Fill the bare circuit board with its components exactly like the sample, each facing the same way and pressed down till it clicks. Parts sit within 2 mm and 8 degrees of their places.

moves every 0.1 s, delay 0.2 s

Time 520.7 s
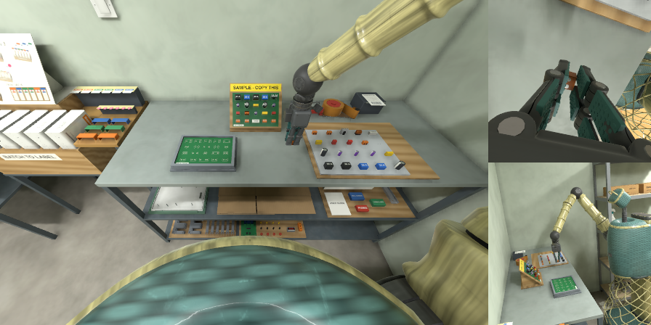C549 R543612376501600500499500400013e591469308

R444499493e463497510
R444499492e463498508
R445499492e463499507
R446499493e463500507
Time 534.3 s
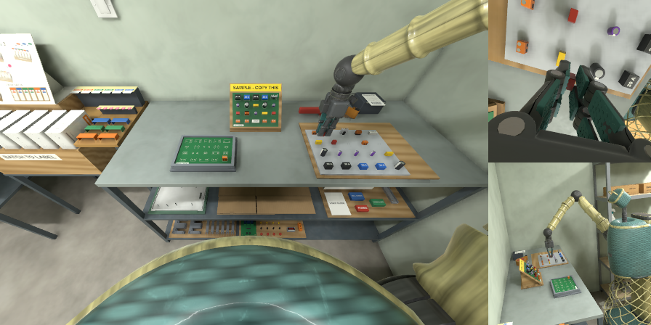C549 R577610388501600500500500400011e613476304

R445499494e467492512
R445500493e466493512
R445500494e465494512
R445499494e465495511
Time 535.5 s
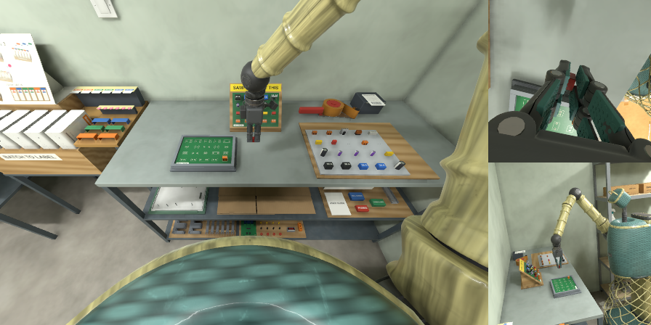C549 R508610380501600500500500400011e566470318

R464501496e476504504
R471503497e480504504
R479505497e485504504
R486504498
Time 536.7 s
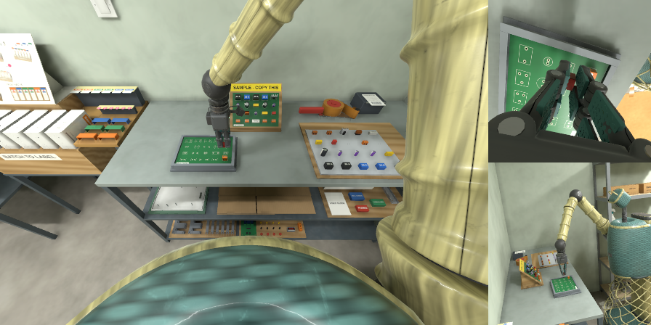C549 R482614377500600500500500400011e546473322

hold
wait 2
R500505500
R500511500
R500514500
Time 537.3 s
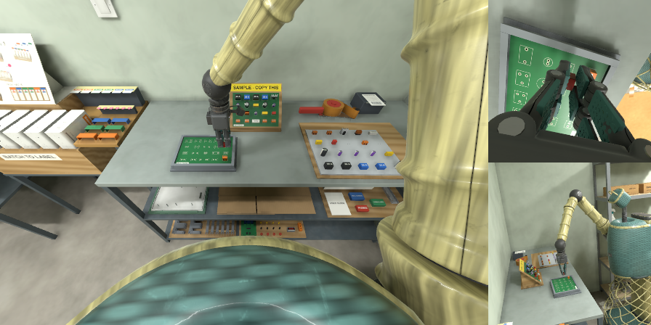C549 R482614377500600500500500400011e546473322

R500513500
R500511500
R500508500e498504506
R500506500e500504505
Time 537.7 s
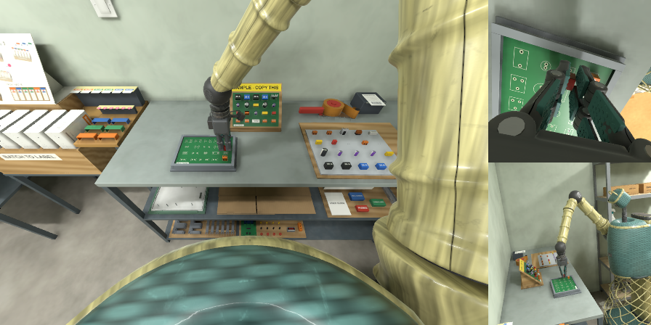C549 R482620377500600500500500400011e543476324

R499505500
R499503500
hold
hold
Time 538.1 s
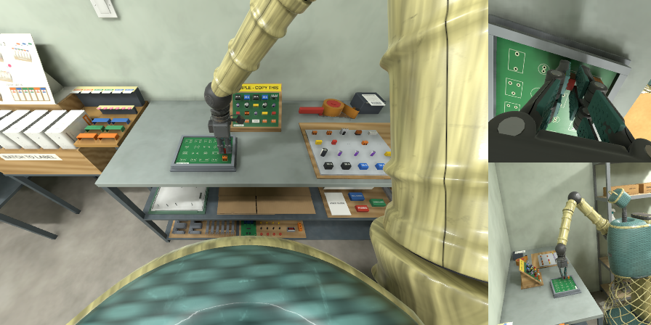C549 R482624377500600500500500400011e542477326

R500503500
R500507500
R500510499
R500512500
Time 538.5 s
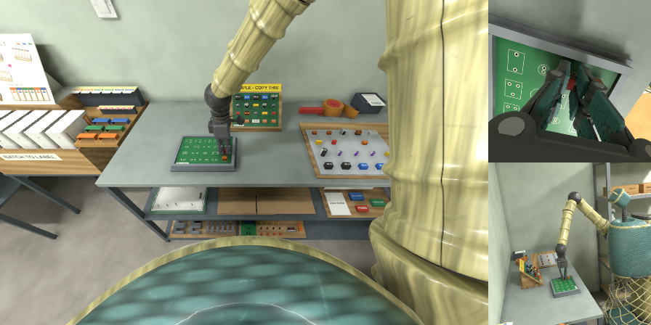C549 R482624378500600500500500400011e542477326

hold
R500510500
R500506500
R500501500
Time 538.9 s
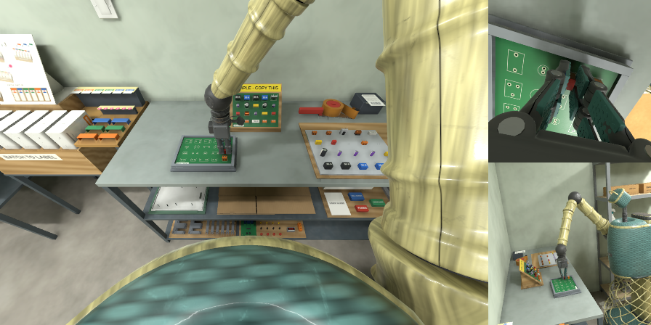C549 R482624378500600500500500400011e541477326

R500498500
R500495500
R500495500
hold
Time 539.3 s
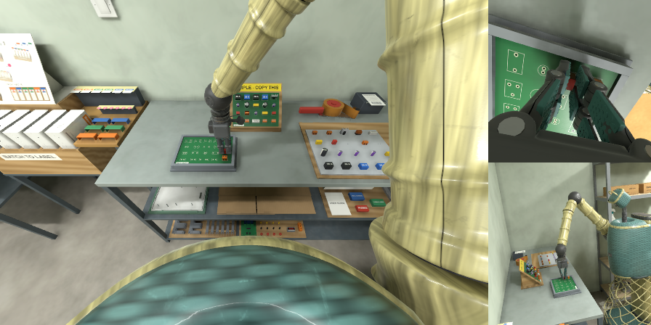C549 R482623377500600500500500400011e542477325

hold
R500501500
R500503500500500501510e502502503
R500502500500500501506e503502503
Re502500501
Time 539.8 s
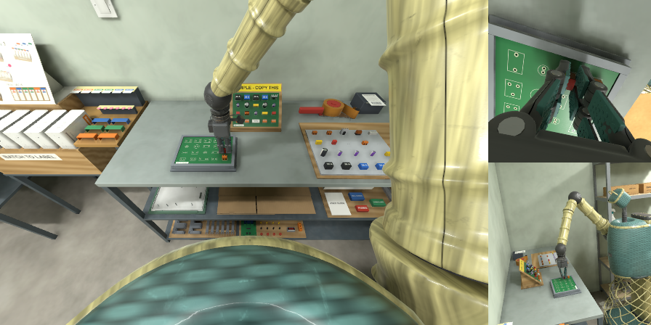C549 R482623377500600500500500400011e542477326

hold
hold
R499500500
hold
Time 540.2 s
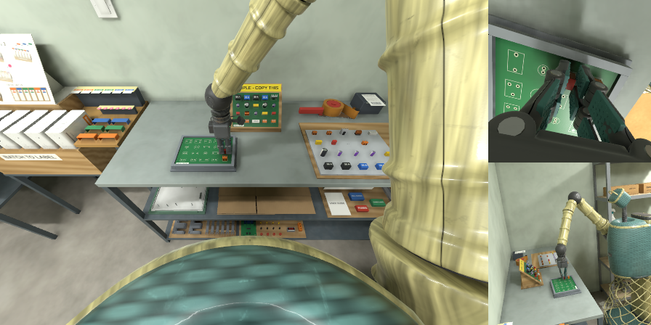C549 R482624377500600500500500400017e542477326

R500497499
R500493500
R500488500e505496495
R500485500e507494494
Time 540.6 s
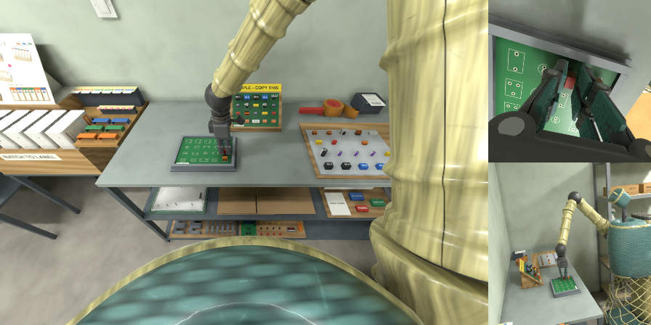C549 R482623377500600500500500400018e542477325

R504483500e510493493
R509482500500500499513e513492492
R517484499e518492491
R525487499e524492491
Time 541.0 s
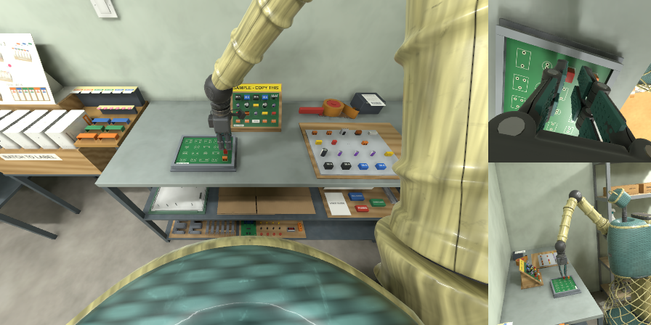C549 R484616377500600500500500400018e547473322

R536492500e529492492
R544495500e533493492
R550498499e537495492
R554499500500501500500e539496490
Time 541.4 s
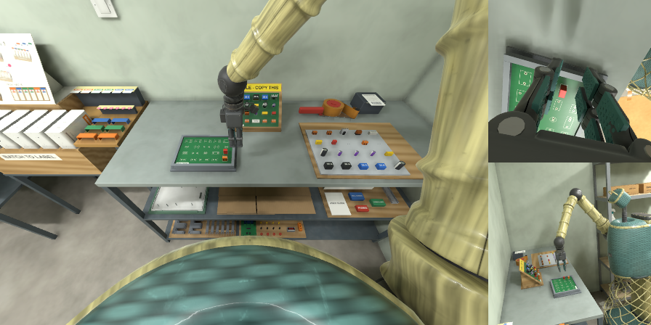C549 R499612377500600500500500400031e559470318

R555499500e539497489
R556499499e539498488
R556499499e539499487
R556499499e538500486
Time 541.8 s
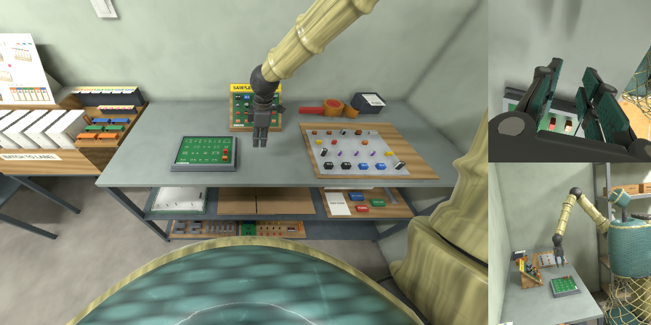C549 R523612377499600500499500400031e578469313

R556499499e537501485
R556499499e537502484
R556499499e537504484
R556499500e536505483
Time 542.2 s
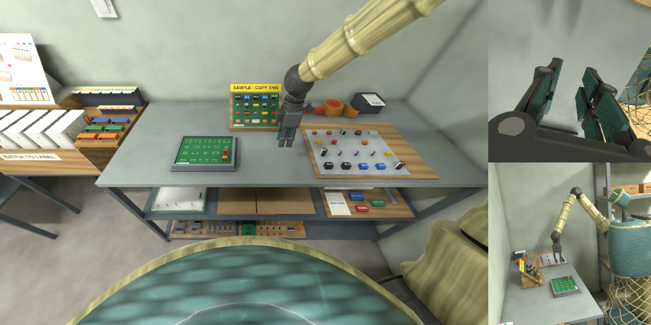C549 R544612376499600500499500400031e591469308

R555499500e535506482
R555498500e534507481
R556498500e533507481
R556499500e532508481
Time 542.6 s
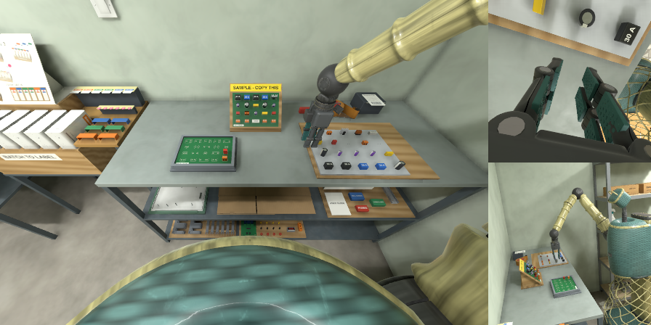C549 R572612376499600500499500400031e613473298

R556499499e530509480
R556498499e529510480
R556498500e528511480
R556499500e526512481
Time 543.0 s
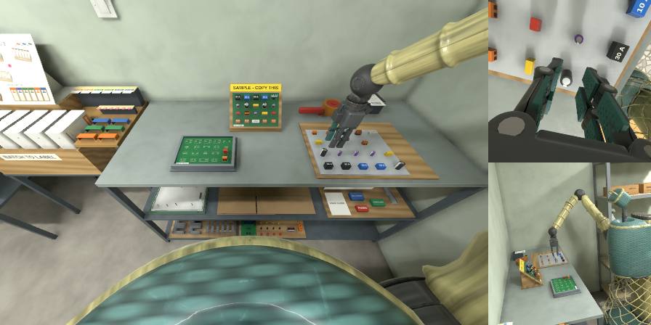C549 R594612376499600500499500400031e625476291

R555498500e524512482
R554498500e522512484
R550498499e519511486
R544499499e516510488
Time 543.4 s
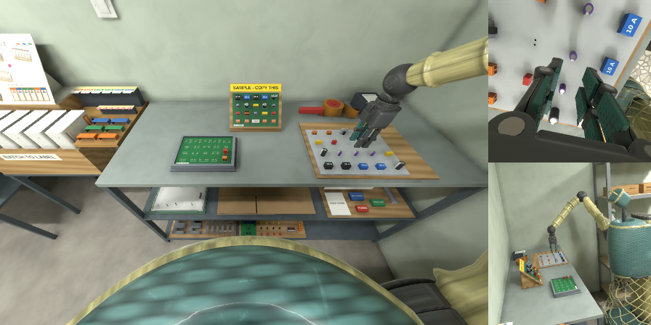C549 R621612375499600500500500400031e641484280

R537502500500501498500e512510493
R530504501
R521506501
R513507500
